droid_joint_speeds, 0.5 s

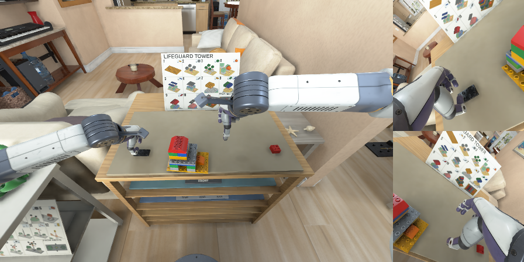R joints 108 39 -100 122 65 -80 87, 505 -97 164, 0 0 -100, 100 0 0, 71, tips 16 4 124, 24 90 125, 6 90 125, -10 40 66, -21 39 59. L joints 64 63 -71 125 45 -74 63, 508 235 54, 0 0 -100, -100 1 0, 12, tips 17 -28 106, 17 -66 108, 6 -43 74, -10 -40 66, -21 -39 60. Torso joints 607. Base. Head 0 45. Camera 131 0 521, 71 0 -71, 0 -100 0

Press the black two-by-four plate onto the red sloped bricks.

[0.00, 0.00, 0.00, 0.00, 0.00, 0.00, 0.00, 0.27, 0.000, 0.000, 0.000, 0.000, 0.000, 0.000, 0.000, 0.000, 0.000, 0.000, 0.000, 0.000, 0.000, 0.000, 0.000, -0.07, -0.01, -0.03, -0.02, -0.09, 0.05, 0.04, 0.87, 0.000, 0.000, 0.000, 0.000, 0.000, 0.000, 0.000, 0.000, 0.000, 0.000, 0.000, 0.000, 0.000, 0.000, 0.000, 0.000, 0.000, 0.000, 0.000, 0.00, 0.00]
